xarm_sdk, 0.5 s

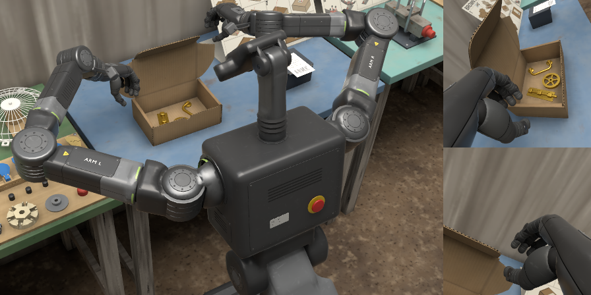R 547 -119 296, 50 24 -83, 86 -1 51, 30, tips 15 24 125, 21 69 125, 4 69 125, -12 70 122, -27 72 109. L 533 156 165, -11 -18 -98, -46 88 -11, 31, tips 15 -25 124, 21 -72 125, 4 -69 125, -12 -70 122, -27 -72 109. Base. Camera -693 582 1211, 62 -37 -69, -49 -87 3
right.set_servo_cartesian([546.7, -119.4, 296.4, 148.6, -12.4, 96.7])
right.set_gripper_position(267)
right.move_thumb(15.1, 24.2, 124.7)
right.move_index(21.2, 69.3, 125.2)
right.move_middle(4.4, 69.5, 125.5)
right.move_ring(-12.3, 69.9, 121.7)
right.move_little(-27.4, 72.3, 109.1)
left.set_servo_cartesian([532.7, 156.3, 164.7, -173.5, -10.5, -153.3])
left.set_gripper_position(276)
left.move_thumb(14.9, -24.7, 124.2)
left.move_index(20.7, -72.4, 125.3)
left.move_middle(4.1, -69.3, 125.5)
left.move_ring(-12.1, -70.2, 121.7)
left.move_little(-27.0, -72.4, 108.8)
base.move(0.0, 0.0, 0.0)

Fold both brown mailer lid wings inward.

right.set_servo_cartesian([574.8, -176.0, 267.7, 163.8, -24.3, 95.2])
right.set_gripper_position(266)
right.move_thumb(15.2, 24.2, 124.8)
right.move_ring(-12.4, 70.0, 121.7)
right.move_little(-27.5, 72.3, 109.1)
left.set_servo_cartesian([551.1, 169.2, 199.7, -172.3, -19.0, -134.1])
left.set_gripper_position(268)
left.move_thumb(15.1, -23.8, 124.1)
left.move_index(20.7, -68.8, 125.2)
left.move_middle(4.1, -69.7, 125.5)
left.move_ring(-12.1, -70.9, 121.7)
left.move_little(-27.0, -72.2, 108.8)
base.move(0.0, -0.1, 0.0)
